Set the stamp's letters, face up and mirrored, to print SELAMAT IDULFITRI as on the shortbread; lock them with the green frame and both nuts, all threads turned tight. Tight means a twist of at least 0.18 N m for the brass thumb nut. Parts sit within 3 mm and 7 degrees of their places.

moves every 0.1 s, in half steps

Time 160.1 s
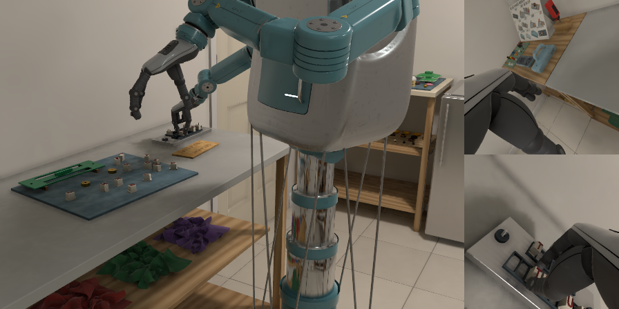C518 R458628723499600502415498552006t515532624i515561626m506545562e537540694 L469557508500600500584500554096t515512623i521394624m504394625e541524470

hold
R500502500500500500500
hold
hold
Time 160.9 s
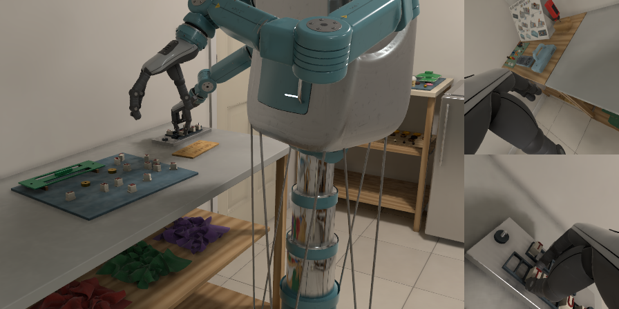C518 R458628723499600500415499552007t515531624i516562626m506545562e537540695 L469557508500600500584500554096t515512623i521394624m504394625e541524470

Rt500498500i500502500
R500496500t500498500i500502500
R500476500t500495500i500506500m500500502
R499456498500498500500t500496500e520486502
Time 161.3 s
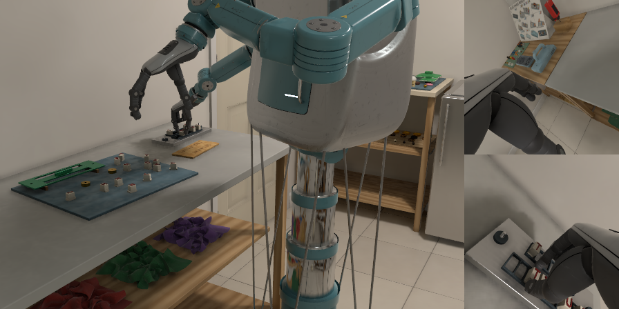C518 R458626723499600501415499552012t515528624i516565626m506545563e538538695 L469557508500600500584500554096t515512623i521394624m504394625e541524470

R494456487500494500500i499503500m500499507e521494497
R488468471500486500500m500500506e516502494
R476478444500474500500m500499504e511512491
R468486419500466500500m500500502e505526485
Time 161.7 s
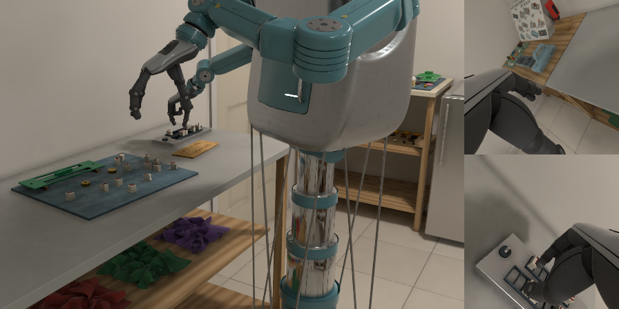C518 R455618717499600501410499543016t515526624i515568626m506544569e541539694 L469557508500600500584500554096t515512623i521394624m504394625e541524470

R460492400500458500500m500500502e496542477
R455496389499454498500m500500502e485542479
R452500386499454498500m500500502e469526492
R452502386500456500500m500500502e457510505
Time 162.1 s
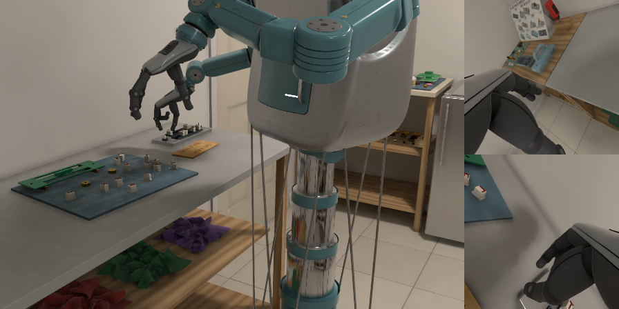C518 R446617694500600500401500512016t515525624i515568626m506544571e538546690 L469557507500600500584500554096t515512623i521394624m504394625e541524470

R452500386498458501500m500500502e448506507
R454500384497462500500m500500502e443508504
R454500384499464498500m500500502
R455500386500464500500
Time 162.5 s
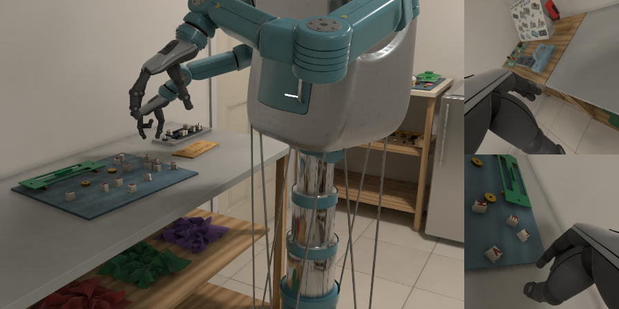C518 R435618669500600500402500482015t515525624i515568626m506544573e526549691 L469557508500600500584500554096t515512623i521394624m504394625e541524470

R454500387500466500500
R452500386499470498500
R452498386497472500500
R455498386498472501500
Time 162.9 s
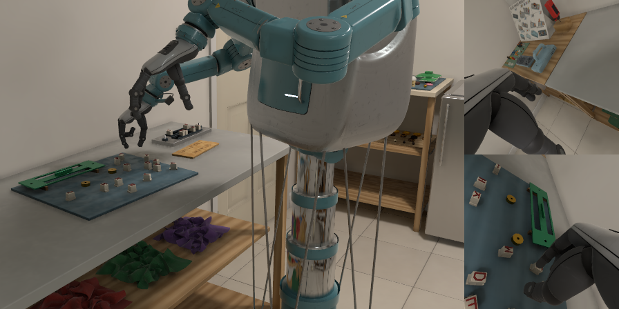C518 R425618644500600500409500460015t515525624i515568626m507544574e509552687 L469557508500600500584500554096t515512623i521394624m504394625e541524470

R455500386500474500500
R452500386500476500500
R452498386497476500500
R454498384497478500500
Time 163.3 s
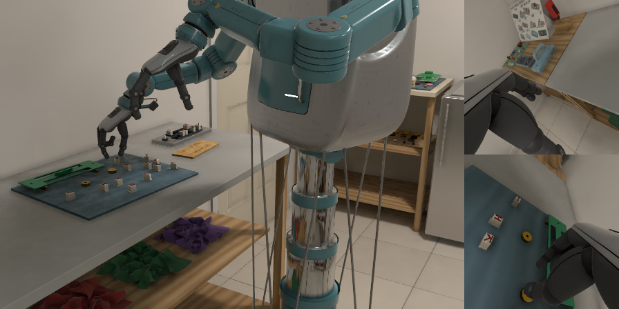C518 R415618619500600500418500443015t515525624i515568626m507544574e492558675 L469557508500600500584500554096t515512623i521394624m504394625e541524470

R454498384500480500500
R451500384498480501500
R451504384498482501500
R454510387498484501500
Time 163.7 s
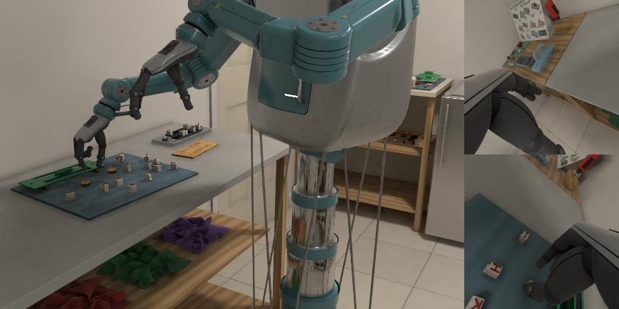C518 R405618594501600500427501431015t515525624i515568626m507544574e478561654 L469557508500600500584500554096t515512623i521394624m504394625e541524470

R460518400498486501500
R467522415500488500500
R478522443501492502500
R487516466500496503500
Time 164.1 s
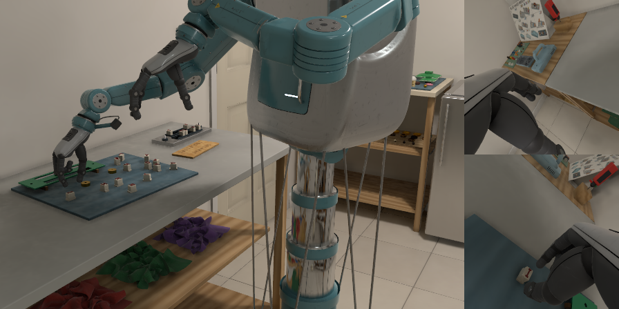C518 R398623576501600500434501425015t515525624i515568626m507544574e470560634 L469557507500600500584500554096t515512623i521394624m504394625e541524470

R494510487
hold
hold
hold
hold
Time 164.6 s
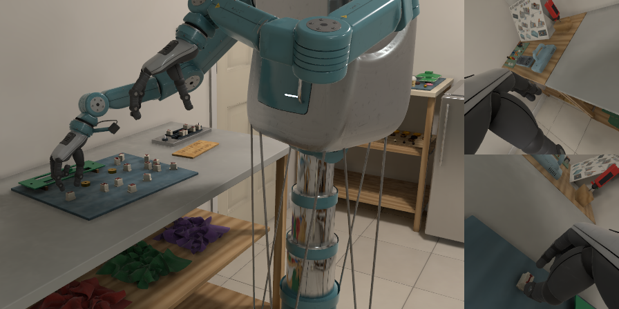C518 R397624574500600500434500425015t515525624i515568626m507544574e469559632 L469557508500600500584500554096t515512623i521394624m504394625e541524470

R500522503499498498500t500503500i500496500
R498538504t501505500i501493500
R497530503500498500500
R499512498t500505500i501493500
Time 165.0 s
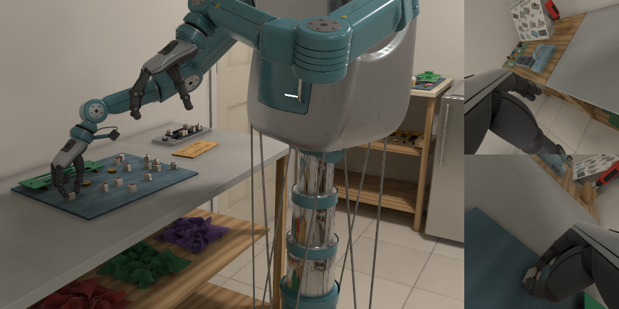C518 R396629575501600500435500424009t515529624i516563626m506544574e469559629 L469557507500600500584500554096t515512623i521394624m504394625e541524470

R499504498t500504500i501493500
Rt500502499i500496499
Rt501506498i501493497m500500498
Rt501510497i501491496m500500497
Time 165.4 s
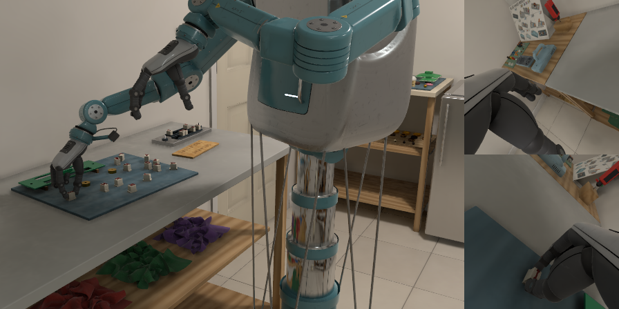C518 R396630574500600500435500424007t515530624i516560626m506544574e469559628 L469557508500600500584500554096t515512623i521394624m504394625e541524470

hold
Rt501510497i501491497m500500497
R500484500t501513496i502488496m500500497
R500456500t501514496i502487496m500500497
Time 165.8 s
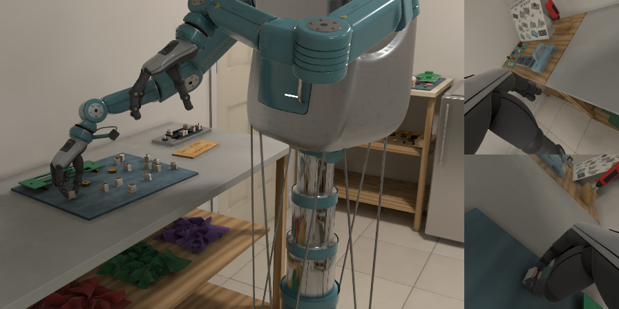C518 R396627574500600500435500424006t515531624i516560625m507544569e469559629 L469557507500600500584500554096t515512623i521394624m504394625e541524470

R502446509m500500497
R508458519m500500497
R517474541501502502500
R526480567501504504500m500500497
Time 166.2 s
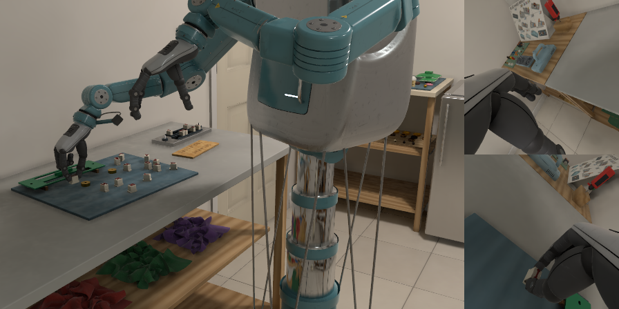C518 R399619581499600500434500424006t515531624i516559626m507544566e470560639 L469557507500600500584500554096t515512623i521394624m504394625e541524470

R537486592501506504500
R544492607498506504500
R548498614498508504500m500501498e561494608
R547500617501512504500
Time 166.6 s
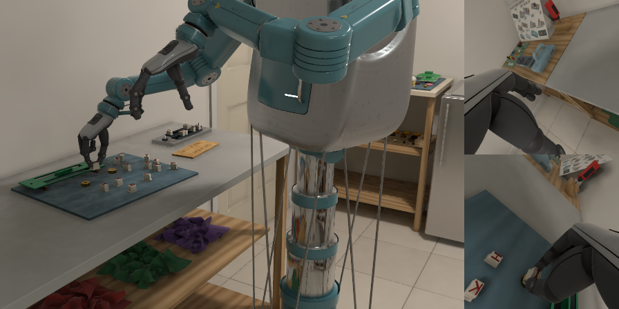C518 R408617604495600500430497428006t515531624i516559626m507545564e481560662 L469557508500600500584500554096t515512623i521394624m504394625e541524470

R547500617501514504500
R547500617501516504500
R547502617504518505500
R547504617504522505500e580472563
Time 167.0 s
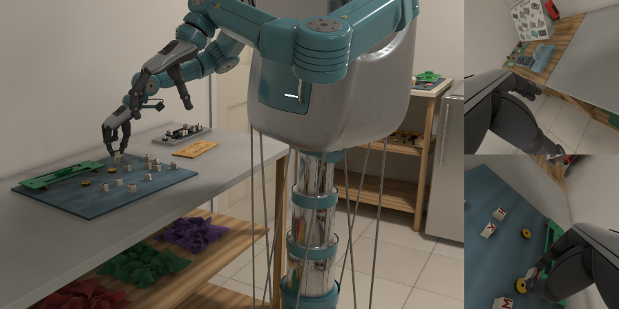C518 R418617630491600503422495438007t515531624i516559626m507545563e496553682 L469557508500600500584500554096t515512623i521394624m504394625e541524470

R549502616503526503500e588480548
R550502617503528503500
R549502619504532505500
R547504617504536505500
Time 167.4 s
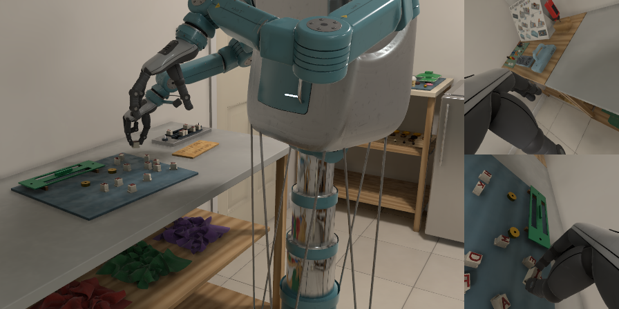C518 R429617655489599506410492457007t515531624i516559626m507545563e516549690 L469557508500600500584500554096t515512623i521394624m504394625e541524470

R547504617504540505500
R547502617505544503500
R547502617505548503500
R546502616505552503500
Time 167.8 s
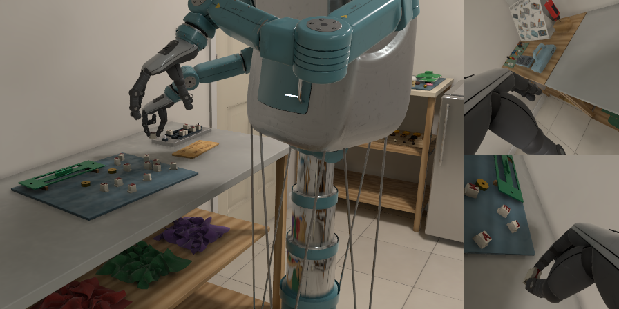C518 R438617678489599512402491484007t515531624i516559626m507545563e534550688 L469557508500600500584500554096t515512623i521394624m504394625e541524470

R546502616507556502500
R546502616507560502500
R543504608507562502500
R536506595506558500500
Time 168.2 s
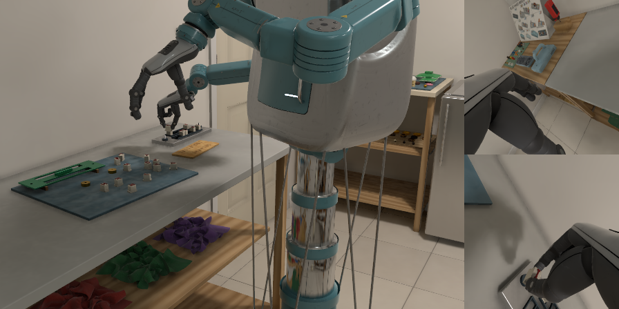C518 R449617705495598520406488532007t515531624i516559626m507545563e544557679 L469557507500600500584500554096t515512623i521394624m504394625e541524470

R528512573504548499500
R517518548503534500500
R508516525503518500500
R502508509
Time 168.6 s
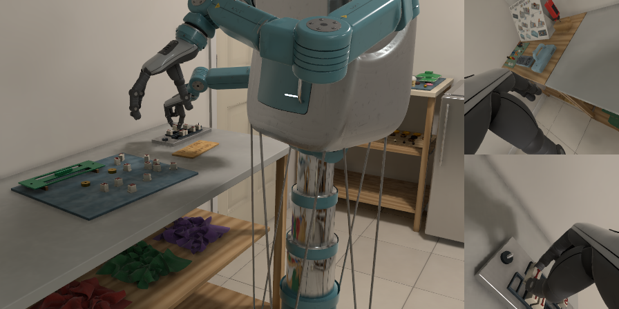C518 R453620715499597523415487550007t515531624i516559626m507545563e543563673 L469557508500600500584500554096t515512623i521394624m504394625e541524470

R500502500500502500500
hold
hold
hold
R499516498503498503500
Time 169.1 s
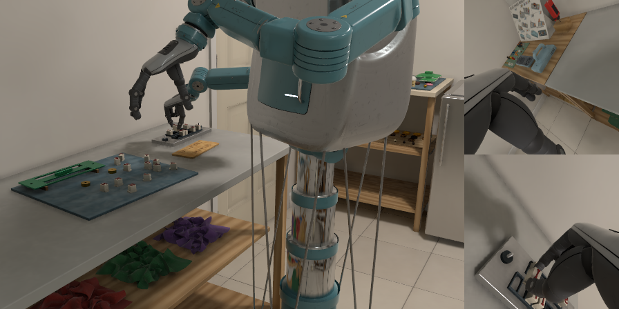C518 R453620715499597523415488551007t515531624i516559626m507545563e543563672 L469557508500600500584500554096t515512623i521394624m504394625e541524470

R498530501504498505500
R500530503
R500522503
R500514503
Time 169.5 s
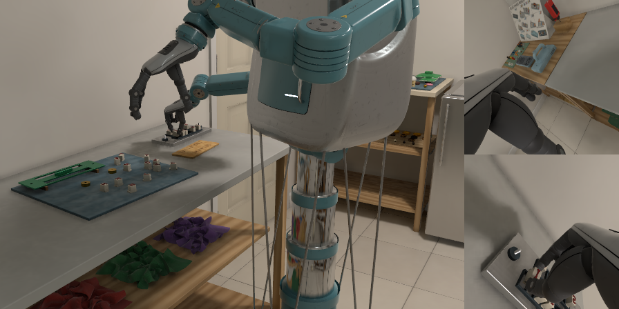C518 R452625715497597524415485550007t515531624i516559626m507545563e542565670 L469557508500600500584500554096t515512623i521394624m504394625e541524470

R500508500
R503504492
R507504486498500501500
R506504495489500499500
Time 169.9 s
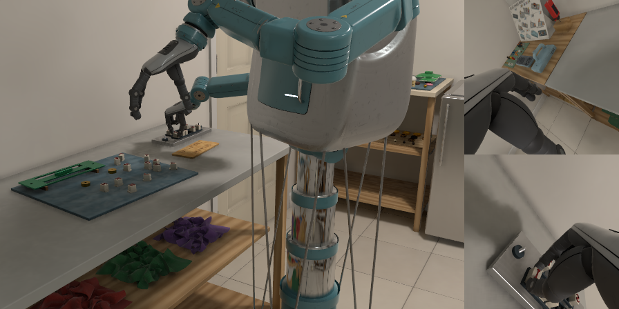C518 R453627714497597524415485550006t515531624i515560626m507545563e542566669 L469557508500600500584500554096t515512623i521394624m504394625e541524470

R502504506477500498500t503512497
R500508513469500498500
R499508514469500498500
R498506510480500498500
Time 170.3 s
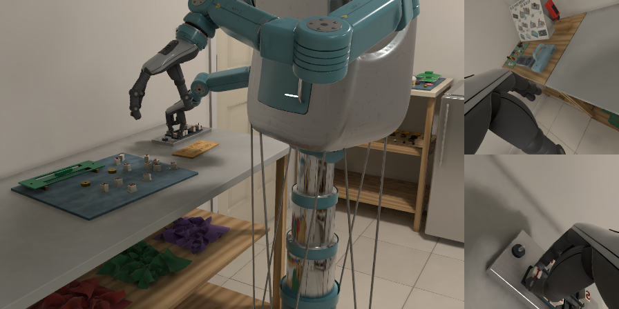C518 R453628716498600505415496552006t515532624i515560626m507545563e540559678 L469557508500600500584500554096t515512623i521394624m504394625e541524470

R498502504492500499500
hold
hold
Rt501509498i502490497
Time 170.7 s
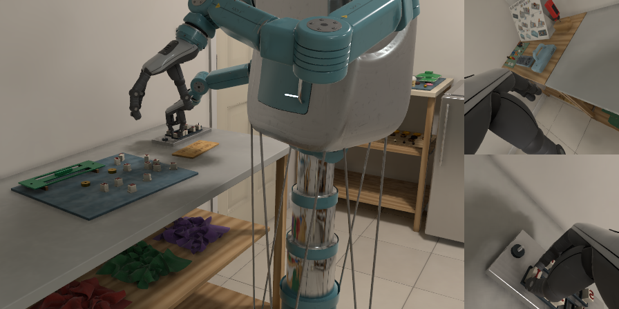C518 R453628716498600501415498552006t516531624i516560626m507545563e539558680 L469557507500600500584500554096t515512623i521394624m504394625e541524470

R500500500t500503499i500496499
Rt500499500i500501500
Rt500499500i500501500
Rt500498500i500502500
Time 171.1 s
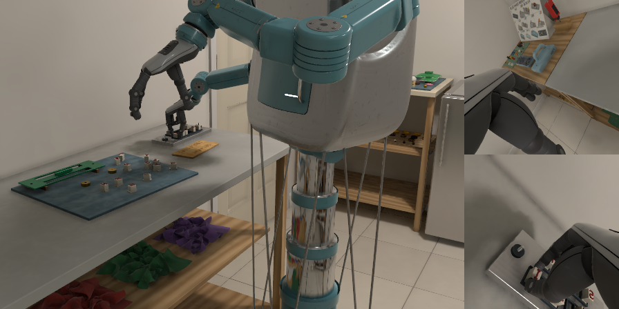C518 R453628716498600502415498552009t515529624i516562626m507545563e540558680 L469557507500600500584500554096t515512623i521394624m504394625e541524470

R500496500t500498500i499502500
R499476498t500494500i499507500m500500502
R497456500500498500500t500496500m500501504
R488458495500490500500t500498500m500499505
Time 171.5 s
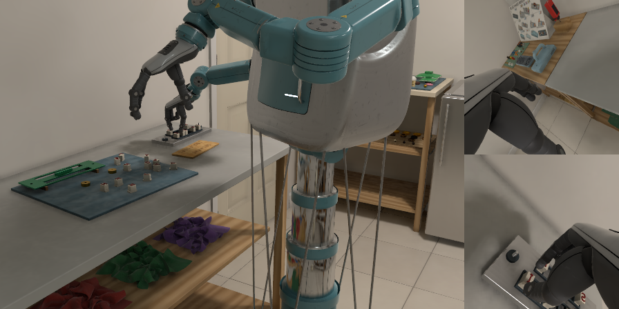C518 R452622716498600501414498551017t515525624i515568626m507546566e541556681 L469557507500600500584500554096t515512623i521394624m504394625e541524470

R471470488500480500500t500501500i500501499m499498507
R452480478500464500500t500501500m499498506
R437484470500452500500m500499505
R435490464499446498500
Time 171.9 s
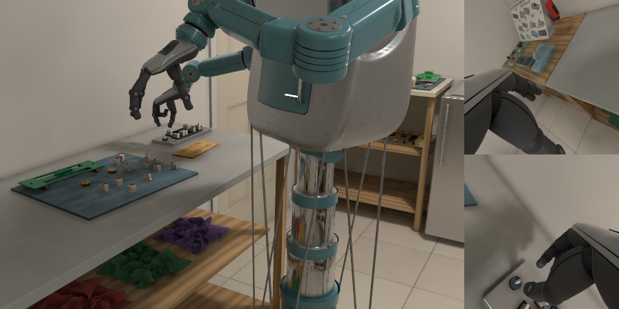C518 R441618710498600501403498524015t515526624i515568625m506543572e535549689 L469557508500600500584500554096t515512623i521394624m504394625e541524470

R441496461499446498500m500500502
R446500462500450500500
R451500461500450500500
R454498455499450498500
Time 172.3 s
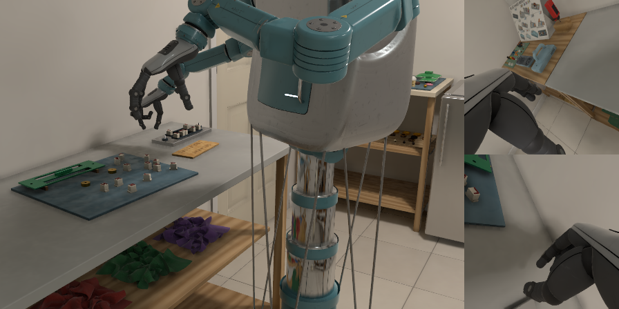C518 R431618703499600501400499491015t515526624i515568625m506543574e520542695 L469557508500600500584500554096t515512623i521394624m504394625e541524470

R454498450499446498500
R455500444500442500500
R457500434500436500500
R459500424500430500500
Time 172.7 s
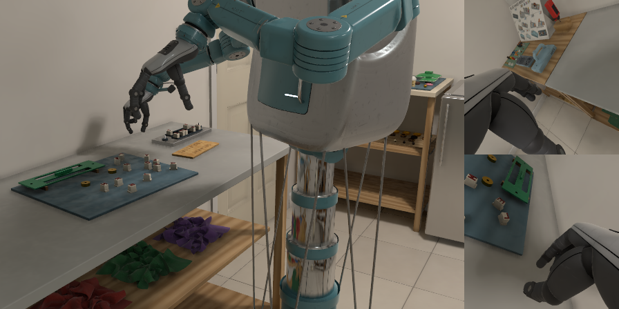C518 R422618691500600500413500450015t515526624i515568625m506543574e506544692 L469557508500600500584500554096t515512623i521394624m504394625e541524470

R461500415500424500500
R470508407502422499500
R478514403502424499500
R485518408500430500500
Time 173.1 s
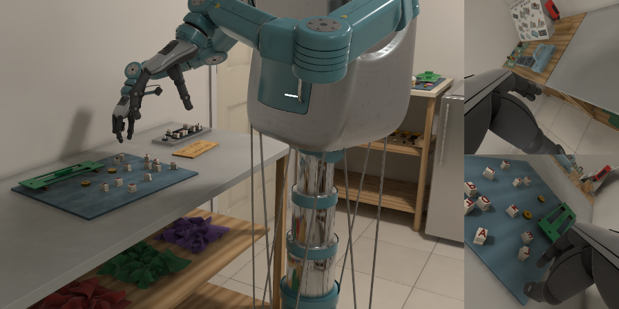C518 R415620669500600500460500408015t515526624i515568625m506543574e488547682 L469557508500600500584500554096t515512623i521394624m504394625e541524470

R491520418500440500500
R498520439500458500500
R499516459500474500500
R500510482500488500500
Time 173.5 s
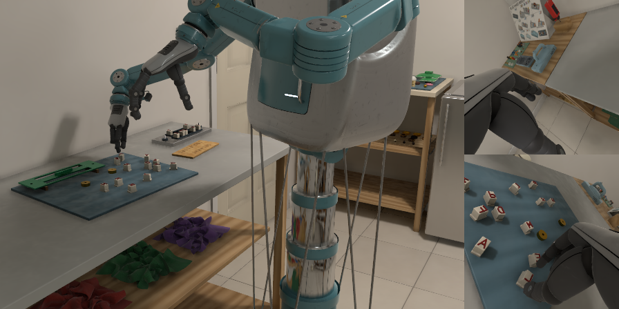C518 R414624657500600501488501401015t515526624i515568625m506543574e478549672 L469557507500600500584500554096t515512623i521394624m504394625e541524470

hold
R500500500
R500500500500500500500
R498504501t500503500i500498500
R500520503498500501500t500505500i500496500
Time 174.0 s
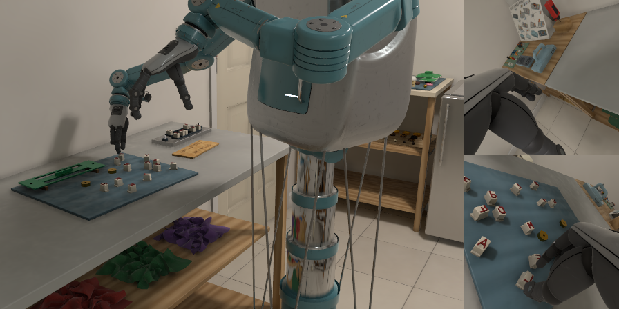C518 R414624657500600501488501401014t515526624i515568625m506543574e477549671 L469557508500600500584500554096t515512623i521394624m504394625e541524470

R501534504t500505500
R500528503t500505500i500496500
R498512501t500504500i501496500
Rt500504500i501496500
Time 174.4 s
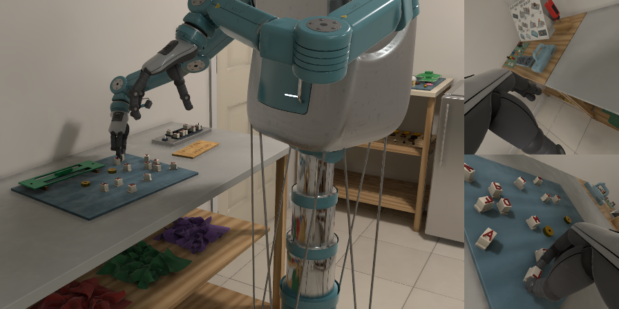C518 R414629658500600500488500401007t515532625i515564625m506543574e474550667 L469557507500600500584500554096t515512623i521394624m504394625e541524470

Rt500501500i500499500
Rt500504499i500496499m500500499
R500502500t501508497i501492497m500500497
R500496500t501510497i501490497
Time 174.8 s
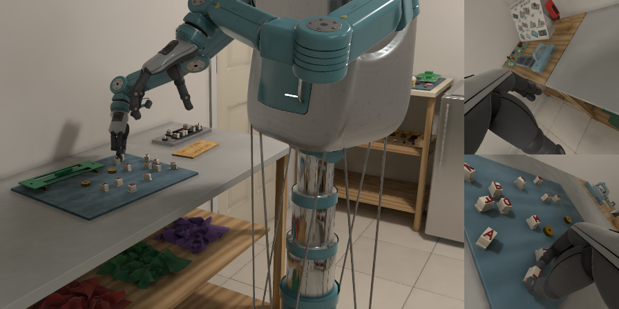C518 R414629658500600500488500401005t515533624i515563625m506543573e474550667 L469557507500600500584500554096t515512623i521394624m504394625e541524470

R500472500t501511496i502489496m500500497
R500448503t501512496m500500497
R505452509500506500500i502488496m500500497
R511470519501514502500i501489497m500500497
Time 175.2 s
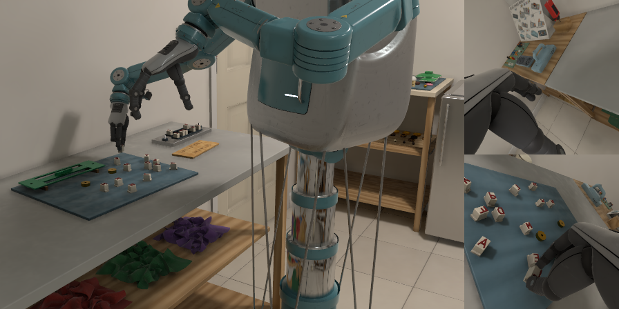C518 R414622659500600501486500401004t516533624i516562625m506543569e479549674 L469557508500600500584500554096t515512623i521394624m504394625e541524470

R520480538503528503500
R531480558504542505500m500500497
R543486581504558505500e601492563
R550496602505572503500m500500497e611498550
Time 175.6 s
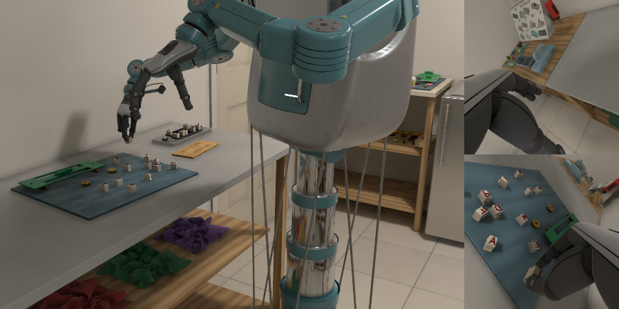C518 R419618668497600503463502407004t516534624i515563625m506543566e496546687 L469557508500600500584500554096t515512623i521394624m504394625e541524470

R555502614508578503500
R555502614510580502500
R555502614510580499500i502488496m500501499
R554500612509580498500
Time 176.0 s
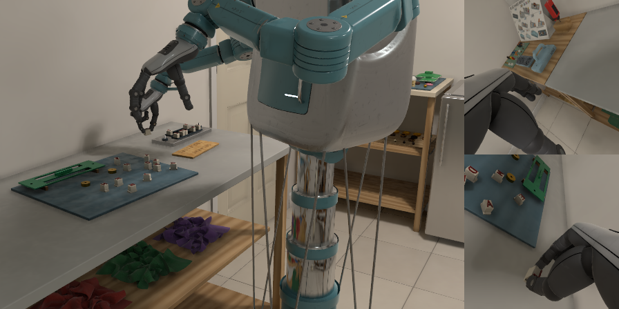C518 R432617695501599511414506449004t516534624i515563625m507544564e517544694 L469557508500600500584500554096t515512623i521394624m504394625e541524470

R552502611509580498500
R552502611507580496500
R552502611506578495500
R550504607508576494500
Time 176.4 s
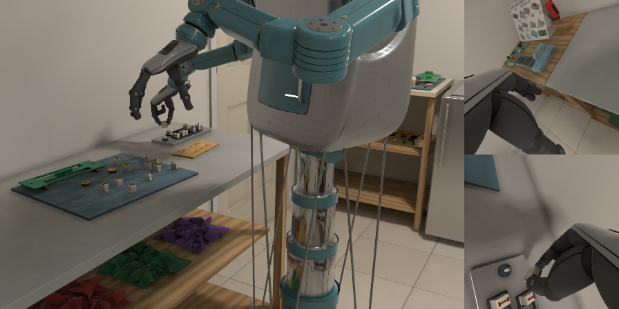C518 R444617719510599513401509506005t516534624i515562625m507544563e528543694 L469557507500600500584500554096t515512623i521394624m504394625e541524470

R545506599508570494500
R537508584505560493500
R529516559503544495500
R517518535502528496500
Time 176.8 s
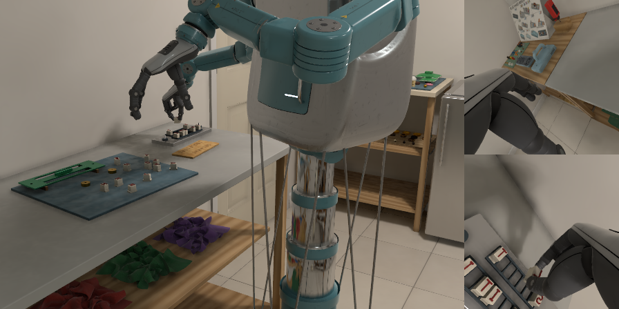C518 R452618736518598510412512545005t516534624i515562625m507544563e527546693 L469557508500600500584500554096t515512623i521394624m504394625e541524470

R509514516
R503506503502504499500
hold
hold
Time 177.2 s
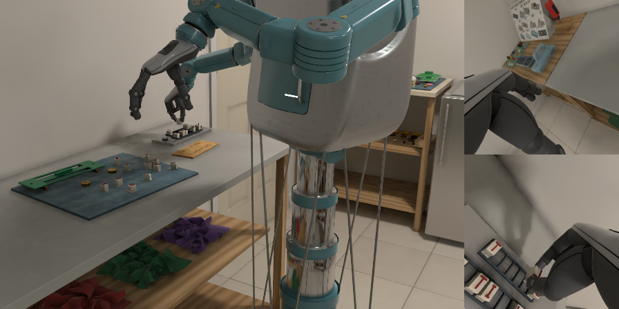C518 R454620739521597509416513553005t516534624i515562625m507544563e526547692 L469557507500600500584500554096t515512623i521394624m504394625e541524470

R503514497500498500500
R506526498
R507526499
R506522500
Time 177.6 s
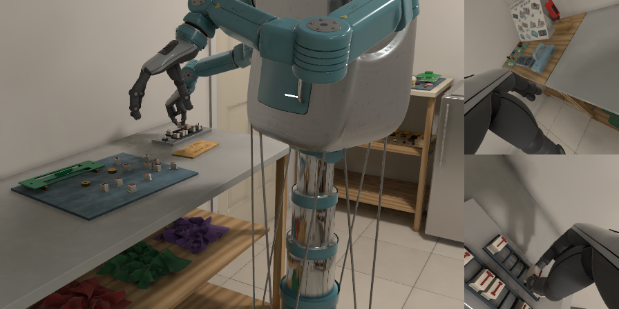C518 R455624739521597510416513552005t516534624i515562625m507544563e525548691 L469557508500600500584500554096t515512623i521394624m504394625e541524470

R503516500
R498508501
R490502501
R486502499500500503500
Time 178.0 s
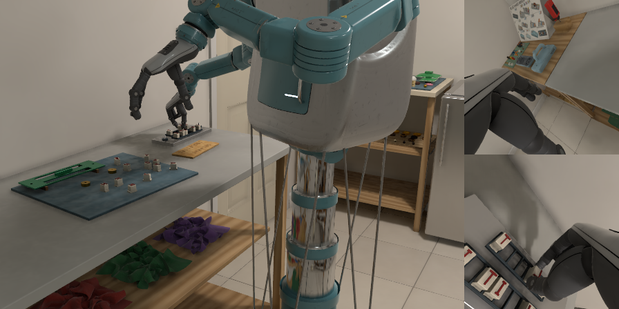C518 R454627739521597510416513552005t516534624i515562625m507544563e524549691 L469557508500600500584500554096t515512623i521394624m504394625e541524470

R494504500496500511500
R504504502491500521500
R511506504486498527500
R515508505488500529500
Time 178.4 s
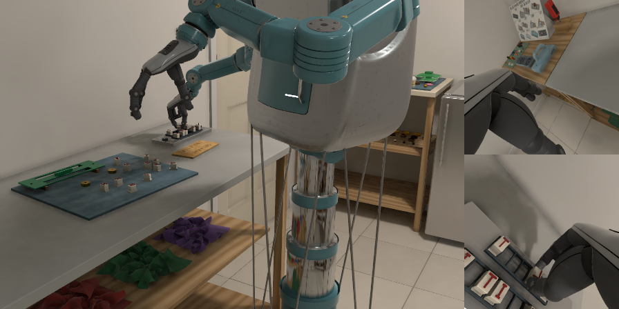C518 R454627739511599505415506552005t515533624i515561625m507544563e527550690 L469557507500600500584500554096t515512623i521394624m504394625e541524470

R511506504493500519500
R504502502497500508500
hold
hold
